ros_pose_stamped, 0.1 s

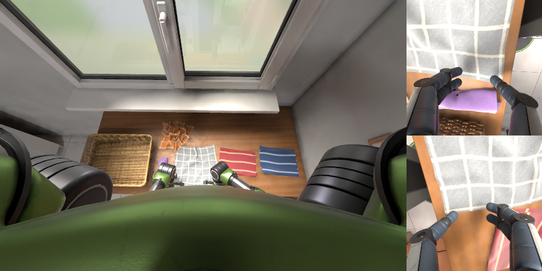R 162 -85 41, 15 0 -99, 99 2 15, 51, tips 0 -39 147, 12 30 147, -12 29 147. L 161 193 41, 14 0 -99, -98 14 -14, 50, tips 0 38 147, 12 -29 147, -12 -30 147. Base. Head 0 69. Camera 85 0 1054, 36 0 -93, 0 -100 0
right_pose: {position: {x: 0.1622, y: -0.0853, z: 0.0407}, orientation: {x: 0.697, y: 0.714, z: 0.052, w: 0.052}}
right_gripper: {position: 0.0512}
right_thumb: {thumb_x: 0.0000, thumb_y: -0.0387, thumb_z: 0.1465}
right_index: {index_x: 0.0115, index_y: 0.0296, index_z: 0.1468}
right_middle: {middle_x: -0.0115, middle_y: 0.0295, middle_z: 0.1468}
left_pose: {position: {x: 0.1610, y: 0.1927, z: 0.0405}, orientation: {x: -0.653, y: 0.754, z: -0.049, w: 0.054}}
left_gripper: {position: 0.0504}
left_thumb: {thumb_x: 0.0000, thumb_y: 0.0379, thumb_z: 0.1466}
left_index: {index_x: 0.0115, index_y: -0.0295, index_z: 0.1468}
left_middle: {middle_x: -0.0115, middle_y: -0.0298, middle_z: 0.1468}
base: {forward: 0.0000, left: 0.0000, turn_left: 0.000}
head: {pan: -0.001, tilt: 1.200}

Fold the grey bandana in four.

right_pose: {position: {x: 0.1933, y: -0.0806, z: 0.0464}, orientation: {x: 0.701, y: 0.711, z: 0.040, w: 0.040}}
right_gripper: {position: 0.0438}
right_thumb: {thumb_x: 0.0000, thumb_y: -0.0317, thumb_z: 0.1454}
right_index: {index_x: 0.0115, index_y: 0.0295, index_z: 0.1468}
right_middle: {middle_x: -0.0115, middle_y: 0.0289, middle_z: 0.1468}
left_pose: {position: {x: 0.1917, y: 0.1861, z: 0.0462}, orientation: {x: -0.670, y: 0.741, z: -0.038, w: 0.041}}
left_gripper: {position: 0.0439}
left_thumb: {thumb_x: 0.0000, thumb_y: 0.0315, thumb_z: 0.1460}
left_index: {index_x: 0.0115, index_y: -0.0297, index_z: 0.1468}
left_middle: {middle_x: -0.0115, middle_y: -0.0304, middle_z: 0.1468}
base: {forward: 0.0002, left: 0.0002, turn_left: 0.000}
